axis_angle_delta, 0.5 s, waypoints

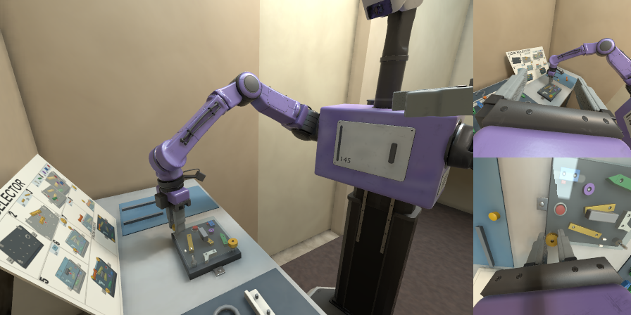R 600 -311 46, -1 0 -100, -12 99 0, 23. L 444 145 403, 39 -92 -9, -92 -39 -3, 94. Base. Camera 823 230 429, -61 -73 -31, -76 65 -2

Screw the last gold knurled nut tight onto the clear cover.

right position: 0.3 -0.1 0.0; rotation: 0.00 -0.01 -1.00 67.8; gripper: 0.0
left position: 0.2 0.0 -0.2; rotation: -0.30 0.94 -0.13 0.1
base: 0.0 0.0 0.0
